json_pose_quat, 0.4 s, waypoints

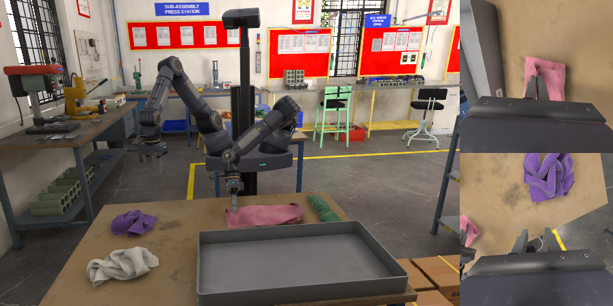R 399 -440 209, 0 0 -100, -42 -91 0, 35. L 486 -118 47, 52 1 -85, -85 0 -52, 2. Base. Camera 1583 -213 665, -95 7 -32, 8 100 -3
{"right": {"position": [0.399, -0.440, 0.209], "rotation": [0.002, -0.977, 0.214, 0.002], "gripper": 0.035}, "left": {"position": [0.486, -0.118, 0.047], "rotation": [0.193, -0.683, 0.679, -0.189], "gripper": 0.002}, "base": [0.000, 0.000, 0.000]}

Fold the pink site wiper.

{"left": {"position": [0.483, -0.114, 0.026], "rotation": [0.165, -0.690, 0.686, -0.164], "gripper": 0.001}, "base": [0.000, 0.000, -0.001]}
